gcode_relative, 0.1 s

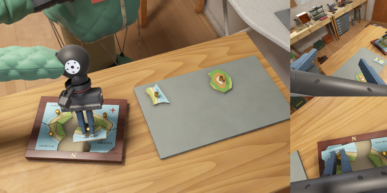R 618 -351 96, 46 -19 -87, -54 -84 -10, 12. L 717 246 461, 58 -67 -46, -81 -42 -40, 110. Camera 1066 -466 913, -46 32 -83, 57 82 0

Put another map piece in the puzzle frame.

T1 G91 G1 X-5.8 Y-14.4 Z-7.5 A0.0 B0.3 C-2.5 S0.0
T2 G91 G1 X-0.5 Y-0.5 Z0.4
